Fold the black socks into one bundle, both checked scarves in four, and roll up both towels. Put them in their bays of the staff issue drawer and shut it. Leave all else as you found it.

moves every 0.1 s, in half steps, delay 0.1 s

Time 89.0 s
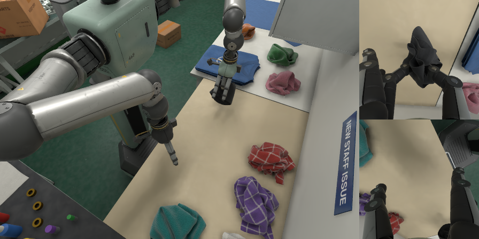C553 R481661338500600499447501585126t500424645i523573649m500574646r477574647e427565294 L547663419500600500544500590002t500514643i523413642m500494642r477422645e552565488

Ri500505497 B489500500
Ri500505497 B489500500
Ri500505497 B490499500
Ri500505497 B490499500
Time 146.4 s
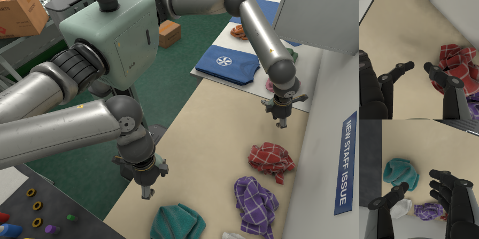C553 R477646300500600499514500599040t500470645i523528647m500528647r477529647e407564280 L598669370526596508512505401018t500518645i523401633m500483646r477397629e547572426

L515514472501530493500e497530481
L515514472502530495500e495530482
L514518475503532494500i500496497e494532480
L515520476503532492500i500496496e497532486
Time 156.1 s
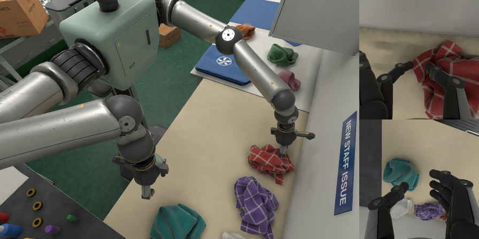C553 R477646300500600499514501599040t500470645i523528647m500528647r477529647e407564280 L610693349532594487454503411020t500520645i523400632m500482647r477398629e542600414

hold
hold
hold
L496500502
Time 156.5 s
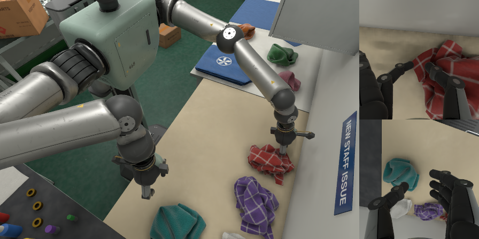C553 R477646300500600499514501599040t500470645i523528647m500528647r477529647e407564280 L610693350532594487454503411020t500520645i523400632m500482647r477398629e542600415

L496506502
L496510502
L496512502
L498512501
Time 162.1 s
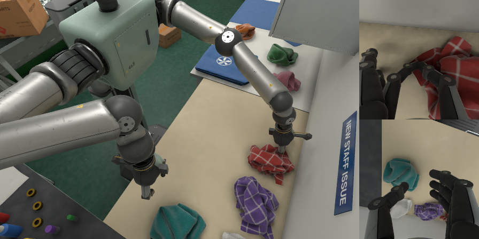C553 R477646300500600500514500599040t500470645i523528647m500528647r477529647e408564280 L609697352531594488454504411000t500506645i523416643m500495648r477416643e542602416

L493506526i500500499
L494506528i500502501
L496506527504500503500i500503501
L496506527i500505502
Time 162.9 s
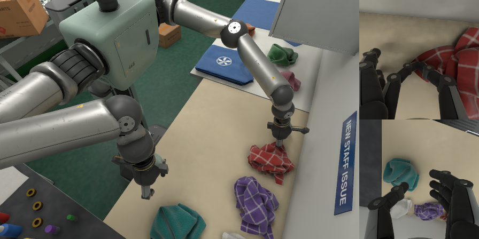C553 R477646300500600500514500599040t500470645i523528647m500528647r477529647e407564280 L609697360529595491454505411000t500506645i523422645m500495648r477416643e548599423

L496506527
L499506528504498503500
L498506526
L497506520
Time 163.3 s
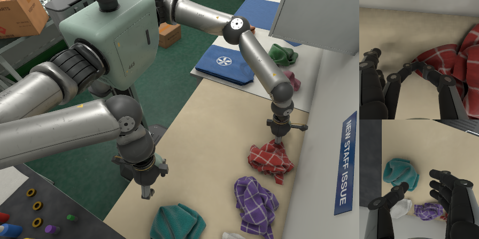C553 R477646300500600499514501599040t500470645i523528647m500528647r477529647e407564280 L609697364528596492454506411000t500506645i523422645m500495648r477416643e549598426

hold
hold
L497494508
L497484506
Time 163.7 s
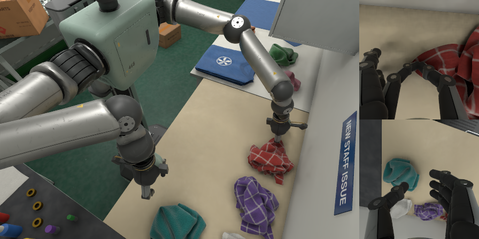C553 R477646300500600499514500599040t500470645i523528647m500528647r477529647e407564280 L609697365528596493455506411000t500506645i523422645m500495648r477416643e550597428

L496478502t500478487i500501500m500536476
L496480500t500479488i500501500r500495497
L497488499500498500500t500490493i500494497m500522486
L496494497498496501500t500511499i500486493m500495496r500490493
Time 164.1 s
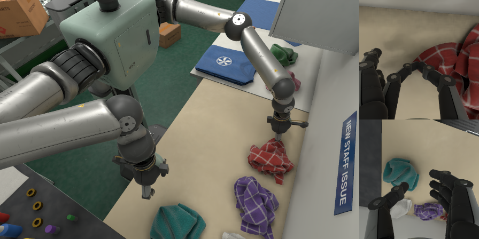C553 R477646300500600499514501599040t500470645i523528647m500528647r477529647e407564280 L608693365528596493455507411000t500506645i523423645m500495648r477416643e551595428

L496498497498494501500t500520500i500478487m500476499r500488491
Lt500525501m500473500r500489492
L496500500500496500500t500521501i500488491r500490493
L495498498498494501500i500494495
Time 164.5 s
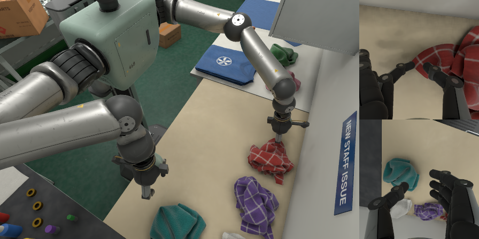C553 R477646300500600500514500599040t500470645i523528647m500528647r477529647e407564280 L608693364527596494458506410024t500521645i523403634m500479647r477407637e550595427

L496498497498494501500r500495496
L499498498500494500500i500498498r500495496
L499500498500494500500
L497498499497494499500
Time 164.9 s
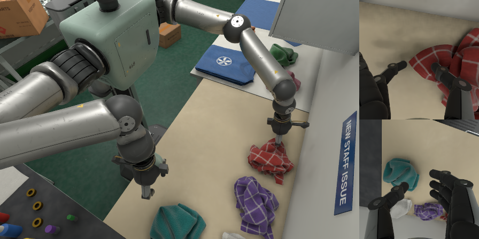C553 R477646300500600499514501599040t500470645i523528647m500528647r477529647e407564280 L608693363527596494462505408047t500533645i523398630m500468647r477399630e549596425

L496498497497494499500i500498498
L496498497
L496498497498496501500
L496498497498494501500
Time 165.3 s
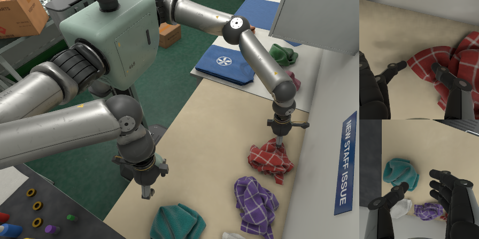C553 R477646300500600499514501599040t500470645i523528647m500528647r477529647e407564280 L607693362528596494465504406048t500534645i523399631m500468647r477398629e548596424

L498498496500494500500
L498500496500494500500
hold
hold
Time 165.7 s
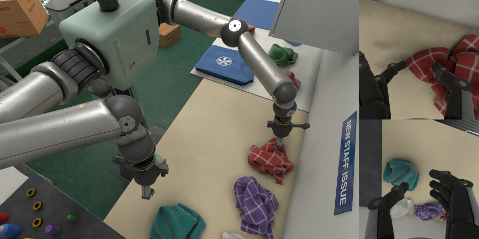C553 R477646300500600499514501599040t500470645i523528647m500528647r477529647e407564280 L607693361527596495469504405048t500534645i523399631m500468647r477398629e547597421

hold
hold
hold
hold
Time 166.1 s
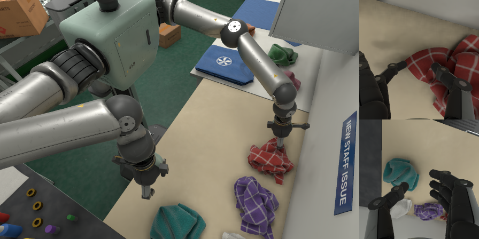C553 R477646300500600499514501599040t500470645i523528647m500528647r477529647e407564280 L607693361527596495470504405048t500534645i523399631m500468647r477398629e547598421

L499498503
hold
L497498504
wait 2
L497506504
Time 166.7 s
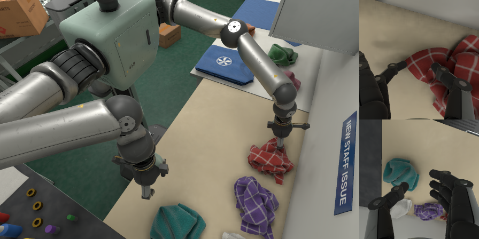C553 R477646300500600499514500599040t500470645i523528647m500528647r477529647e407564280 L607693360527596495470504405048t500534645i523399631m500468647r477398629e546598421

L497514504
L497520504
L499518503
L497510504
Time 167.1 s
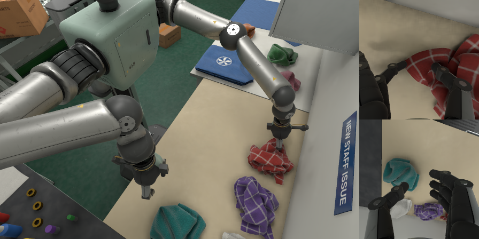C553 R477646300500600499514500599040t500470645i523528647m500528647r477529647e407564280 L607696360527596495470504405047t500533645i523399631m500468647r477398629e546600420

hold
hold
Lt500499500i500498498m500502500
Lt500497500i500499499m500506499r500501500
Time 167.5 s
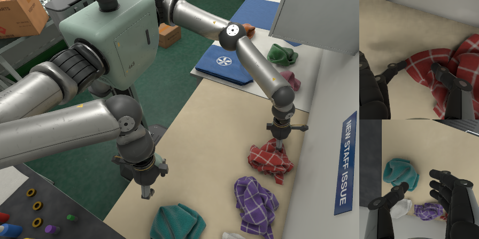C553 R477646300500600499514501599040t500470645i523528647m500528647r477529647e407564280 L607697360527596494470503405047t500533645i523399631m500468647r477398629e546600420

Lt500493499i500501501m500511498r500503502
Lt500487497i500503503m500519494r500505504
Lt500482495i500506504m500523492r500505504
Lt500483495i500507505m500519493r500504503
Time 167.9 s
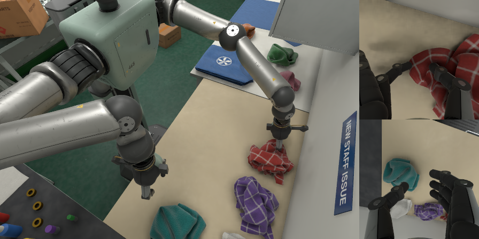C553 R477646300500600500514500599040t500470645i523528647m500528647r477529647e407564280 L607697360527596494470503405026t500526643i523402633m500482643r477405636e546600420

Lt500490499i500506505m500508499r500504503
Lt500496501i500507504m500499503
L497498504t500500502i500506504m500495504
Lt500503503i500501500m500492504r500497498
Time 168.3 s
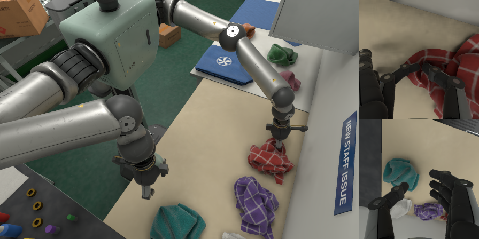C553 R477646300500600499514500599040t500470645i523528647m500528647r477529647e407564280 L607697360527596495470504405004t500514641i523411639m500493641r477410640e545601420

Lt500508503i500490493m500488504r500496497
Lt500511503i500487491m500486504r500490492
L497502504t500512503i500488491
Lt500512503r500491493
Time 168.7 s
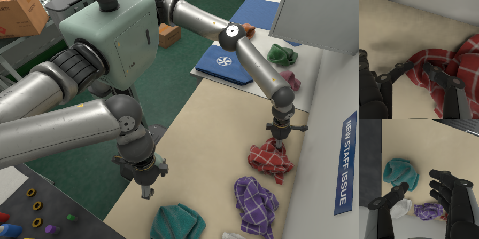C553 R477646300500600499514501599040t500470645i523528647m500528647r477529647e407564280 L608697361527596495470504405019t500517643i523402633m500480646r477406636e545601420

Lt500512503i500497497r500493494
Lt500512503r500496497
Lt500510503m500501500r500497497
Lt500509503
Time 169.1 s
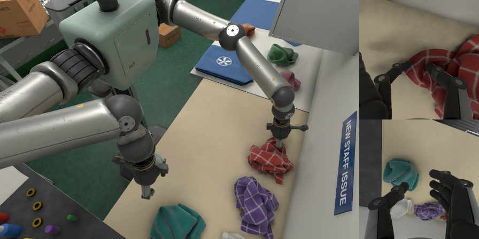C553 R477646300500600499514501599040t500470645i523528647m500528647r477529647e407564280 L608697361528596495470504405028t500522644i523398630m500477647r477399630e545600420

Lt500505502m500502500
Lt500502501m500503499
Lt500495499i500503502m500510497r500499499
Lt500490498i500506505m500517494r500502502
Lt500489497i500506505m500518493r500505504
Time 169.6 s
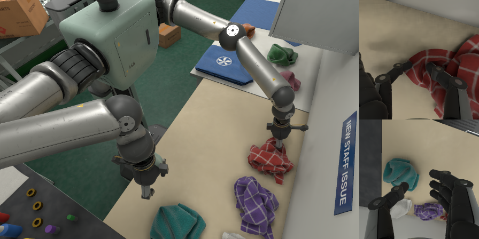C553 R477646300500600499514500599040t500470645i523528647m500528647r477529647e407564280 L608697360527596495470503405023t500522644i523398630m500481646r477401632e545600420

Lt500502502i500497498m500494503r500496496
Lt500504503m500489505
Lm500489505
Lt500505502
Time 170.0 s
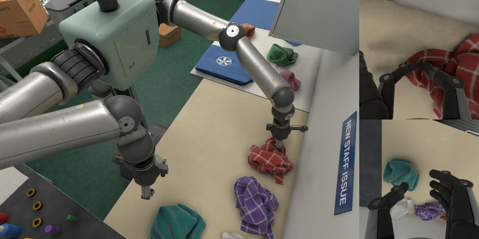C553 R477646300500600499514500599040t500470645i523528647m500528647r477529647e407564280 L607697360527596495470504405012t500516643i523399630m500486645r477401632e545601420

Lt500502502m500501500
Lt500500501i500501500m500504499r500500501
Lt500496499i500503502m500510497r500503503
Lt500491497i500506505m500517493r500506505
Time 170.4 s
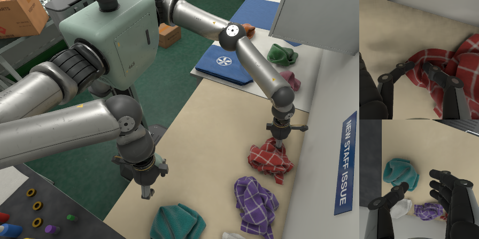C553 R477646300500600499514500599040t500470645i523528647m500528647r477529647e407564280 L607697360527596495470503405013t500516644i523398630m500485646r477398629e545600420

Lt500487495i500506505m500521491r500506505
Lt500491497i500506505m500511495r500506505
Lt500494498i500506505m500506498r500506505
Lt500491497i500507505m500511495r500507505
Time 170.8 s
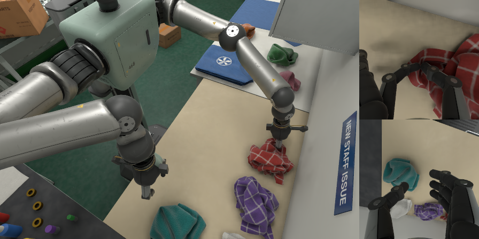C553 R477646300500600499514501599040t500470645i523528647m500528647r477529647e407564280 L607697360527596495470503405000t500512643i523405635m500495643r477404635e545601420

Lt500488495i500507504m500515493r500507505
Lt500482492i500506504m500523487
Lt500481491i500507504m500524486r500505503
Li500507504m500525485r500503502
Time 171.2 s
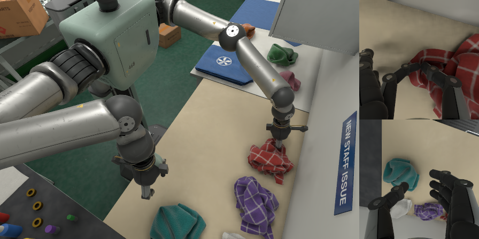C553 R477646300500600499514500599040t500470645i523528647m500528647r477529647e407564280 L607697360527596495470503405000t500512643i523412640m500495643r477411640e545601420

Lt500480490i500505503
Li500504502m500526484r500502501
Lr500501500
hold
Li500502501r500502501
Lr500504502
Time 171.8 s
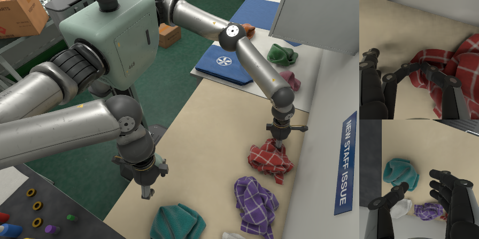C553 R477646300500600499514500599040t500470645i523528647m500528647r477529647e407564280 L607697360527596495470503405000t500511643i523420644m500495643r477415642e545601420

hold
hold
L491474514502488504500r500503501
L483446520501476506500
L481430519501472506500r500503501
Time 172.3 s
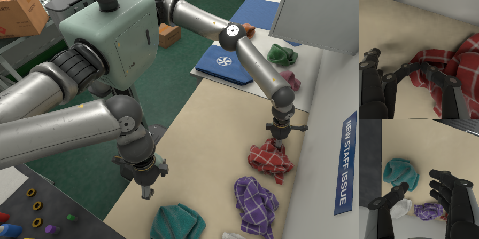C553 R477646300500600500514500599040t500470645i523528647m500528647r477529647e407564280 L607695361526596496473504404000t500511643i523421645m500494643r477419644e546599420

L477432521501470506500t500482492m500523487r500502501
L478436518501470506500t500480490m500526484
L480438517502472508500
L480442517504472507500t500482491i500501500m500524486e485464481
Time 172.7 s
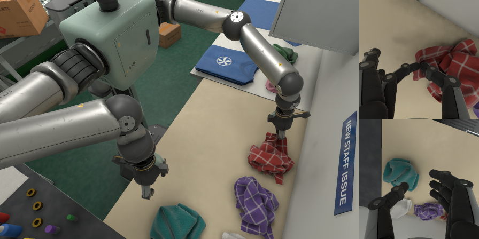C553 R477646300500600499514501599040t500470645i523528647m500528647r477529647e407564280 L603681365522597502495503400000t500511643i523421645m500494643r477422645e548590423

L481446515504470507500t500484493m500521489r500501500e487464480
L480450513501466506500t500490496i500502501m500513494r500502501e485470481
L478452514500464509500t500492497m500510496r500501500e483470482
L478452514500462509500i500501500m500511496e483470480
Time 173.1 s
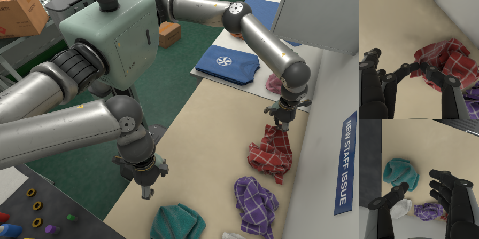C553 R477646300500600500514500599040t500470645i523528647m500528647r477529647e407564280 L599670367516598508517505402000t500511644i523422645m500494644r477423646e546582421

L480456513499462507500t500489495m500514493r500499499e484474483
L480460513499462507500t500491496m500511495e484476483
L481462515501462506500e483480482
L480460513501462506500i500499500e485480485
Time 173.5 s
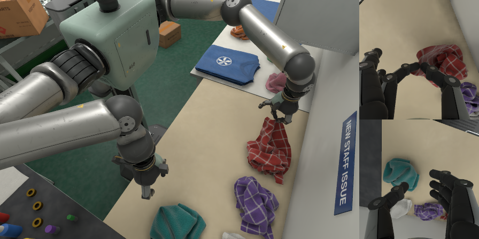C553 R477646300500600500514500599040t500470645i523528647m500528647r477529647e407565280 L594660369507599511544507411000t500511644i523424646m500494644r477423645e544575419

L480462513499462507500e487480489
L480464513499464507500e488476495
L480464513499462507500e489476497
L481466515499464507500e492478497
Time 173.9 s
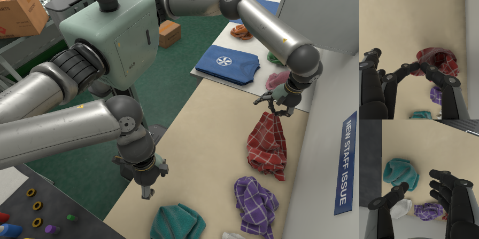C553 R477646300500600500514500599040t500470645i523528647m500528647r477529647e407564280 L590652371499599512567510427000t500511644i523422645m500494644r477423645e542568419

L481468515500464509500e492478502
L481466515500462509500e492476506
L480466513499462507500e496474509
L480464513499462507500e497474515
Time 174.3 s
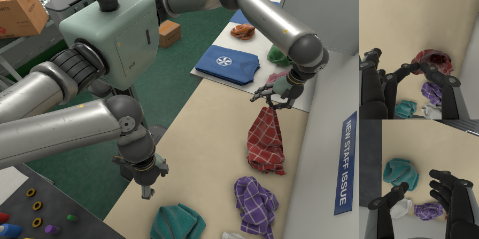C553 R477646300500600500514500599040t500470645i523528647m500528647r477529647e407564280 L587645373490599510584514448000t500511644i523423645m500494644r477423645e540562421

L480466513499462507500e497474515
L480466513499462507500e499474519
L480464513499464507500e499472523
L480464513499464507500e499474523
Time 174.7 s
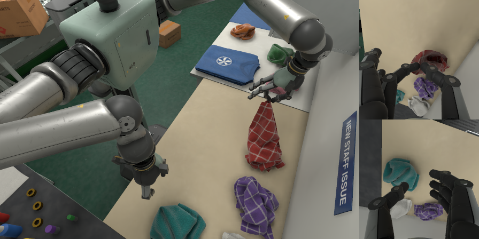C553 R477646300500600500514500599040t500470645i523528647m500528647r477529647e407564280 L583637375482598506595518475000t500511644i523423645m500494644r477423645e540555426

L480462513499462507500e502478526
L480460513499462507500e503478528
L480458513497462508500e504478534
L481460515492466511500e510482549
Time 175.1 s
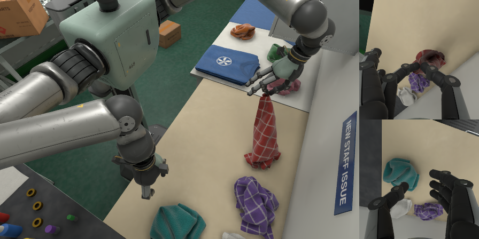C553 R477646300500600500514500599040t500470645i523528647m500528647r477529647e407564280 L578629377477597500597523502000t500511644i523423645m500494644r477423645e541548434

L481458515487470514500e517488566
L479456516485470515500e521494577
L480456513484470513500e520500580
L479456511482470514500e519508583
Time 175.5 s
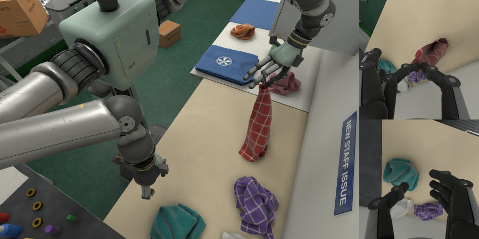C553 R477646300500600500514500599040t500470645i523528647m500528647r477529647e407564280 L574620379469594485591533523000t500511644i523423645m500494644r477423645e544545449

L479456511483470516500
L477454512483470516500
L477454512484470513500
L479454511484470513500
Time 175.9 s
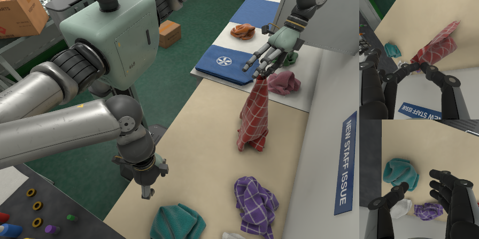C553 R477646300500600500514500599040t500470645i523528647m500528647r477529647e407564280 L570610381465588466580546538000t500511644i523423645m500494644r477423645e548548468

L479454511484472513500
L478452509482470514500
L477450508482470514500
L476452510483470516500
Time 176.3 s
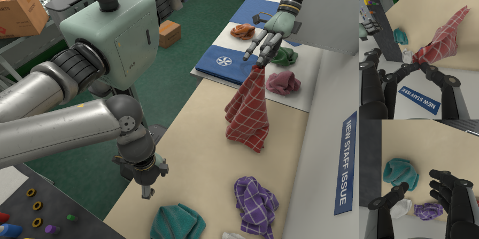C553 R477646300500600500514500599040t500470645i523528647m500528647r477529647e407564280 L565600382467579449565559549000t500511644i523423645m500494644r477423645e550555485

L476450510485470515500
L475450509484470513500
L476450506482470514500
L476450506482470514500
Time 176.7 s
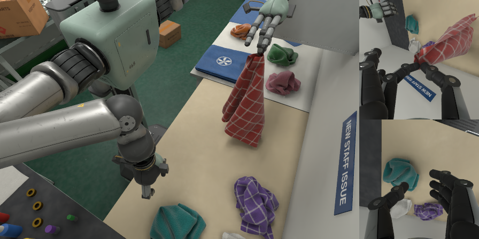C553 R477646300500600499514501599040t500470645i523528647m500528647r477529647e407564280 L560589383473569433546570554000t500511644i523423645m500494644r477423645e548563499

L474448507482470514500
L474448507483470516500
L474446507484470513500
L475446504484470513500
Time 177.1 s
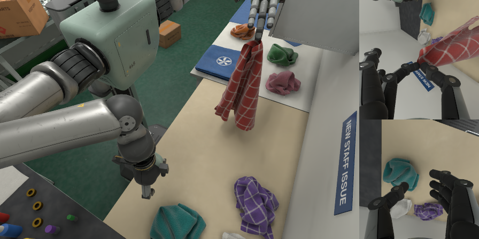C553 R477646300500600499514501599040t500470645i523528647m500528647r477529647e407564280 L556577384483557420525581552000t500511644i523423645m500494644r477423645e545568509

L475446504482470514500
L474448507484470513500
L476450506484472513500
L483466502489482508500t500490496m500513494
